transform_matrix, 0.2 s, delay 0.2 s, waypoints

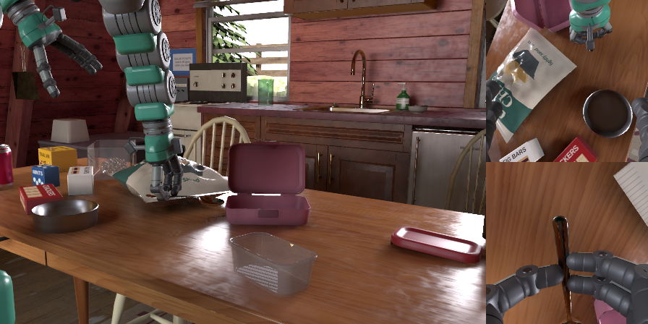R 633 -153 70, 16 -4 -99, 96 23 15, 2, tips 0 -11 129, 12 8 130, -12 7 130. L 582 53 327, 37 -44 -82, -93 -12 -35, 126, tips 0 75 145, 12 -74 147, -12 -74 147. Camera -184 -720 321, 89 42 -17, 43 -90 1
right matrix: -0.221 0.962 0.160 0.633 0.972 0.230 -0.039 -0.153 -0.074 0.147 -0.986 0.070; gripper: 0.002; thumb: 0.000 -0.011 0.129; index: 0.012 0.008 0.130; middle: -0.012 0.007 0.130
left matrix: -0.053 -0.928 0.369 0.582 -0.889 -0.124 -0.440 0.053 0.454 -0.351 -0.819 0.327; gripper: 0.126; thumb: 0.000 0.075 0.145; index: 0.012 -0.074 0.147; middle: -0.012 -0.074 0.147

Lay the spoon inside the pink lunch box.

right matrix: -0.085 0.958 0.273 0.743 0.990 0.112 -0.086 -0.238 -0.113 0.263 -0.958 0.087; gripper: 0.000; thumb: 0.000 -0.010 0.128; index: 0.012 0.006 0.130
left matrix: -0.053 -0.928 0.368 0.582 -0.890 -0.124 -0.440 0.053 0.454 -0.351 -0.819 0.327
